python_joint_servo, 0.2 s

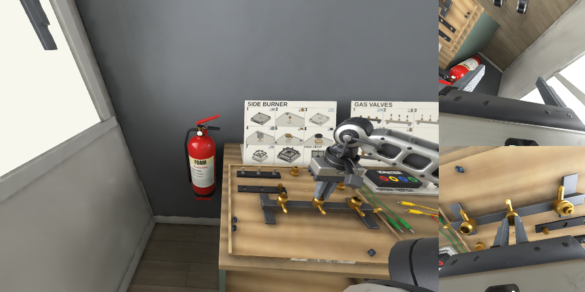R joints 114 112 -111 122 -97 95 -137, 253 -467 95, 0 0 -100, 52 85 0, 13. L joints 147 3 -133 45 -27 111 -150, 455 101 476, 0 0 -100, 0 100 0, 110. Torso joints 428. Base. Head -29 32. Camera 119 -43 464, 75 -41 -52, -48 -88 0
right.servo_j([1.988, 1.951, -1.940, 2.131, -1.688, 1.666, -2.389])
right.gripper.move(0.013)
left.servo_j([2.566, 0.058, -2.324, 0.777, -0.478, 1.939, -2.613])
left.gripper.move(0.110)
torso.move(0.428)
base.move(0.000, 0.000, 0.000)
head.move(-0.501, 0.551)

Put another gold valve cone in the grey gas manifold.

right.servo_j([1.988, 1.951, -1.939, 2.131, -1.688, 1.667, -2.388])
right.gripper.move(0.009)
